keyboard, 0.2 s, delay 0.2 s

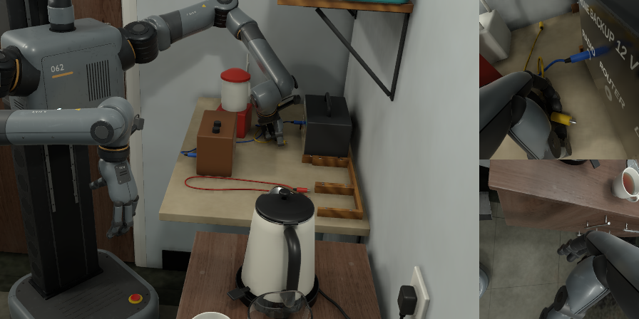R -254 693 1038, -51 82 27, 60 56 -57, 96, tips 17 -13 122, 29 106 124, 6 107 124, -18 107 121. L 166 799 1591, 33 94 -11, 13 -16 -98, 11, tips 17 -27 108, 26 -65 108, 6 -44 76, -13 -40 67. Base. Camera 798, 2 48 88, 100 -5 0

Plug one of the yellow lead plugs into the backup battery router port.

L> a1 w1 e6 j1 index 0 1 1
